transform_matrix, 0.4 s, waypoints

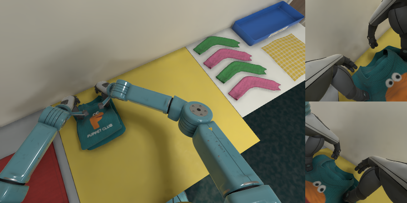R 682 -65 62, 3 36 -93, 100 8 6, 73, tips 15 3 125, 21 91 126, 4 91 125. L 683 57 56, -2 -2 -100, -100 9 2, 74, tips 15 -3 124, 21 -91 125, 4 -91 125. Base. Camera 304 -127 722, 33 -20 -92, -51 -86 0
right matrix: -0.095 0.995 0.026 0.682 0.931 0.079 0.357 -0.065 0.353 0.058 -0.934 0.062; gripper: 0.073; thumb: 0.015 0.003 0.125; index: 0.021 0.091 0.126; middle: 0.004 0.091 0.125
left matrix: -0.092 -0.996 -0.019 0.683 -0.996 0.093 -0.016 0.057 0.018 0.018 -1.000 0.056; gripper: 0.074; thumb: 0.015 -0.003 0.124; index: 0.021 -0.091 0.125; middle: 0.004 -0.091 0.125
base: 0.000 0.000 0.000

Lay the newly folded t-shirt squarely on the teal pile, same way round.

right matrix: -0.104 0.993 0.050 0.693 0.931 0.080 0.355 -0.064 0.349 0.083 -0.933 0.064; thumb: 0.016 0.002 0.124; index: 0.021 0.091 0.125
left matrix: -0.094 -0.995 0.047 0.696 -0.996 0.093 -0.018 0.057 0.013 -0.048 -0.999 0.060; gripper: 0.073; thumb: 0.015 -0.003 0.125; index: 0.021 -0.092 0.125
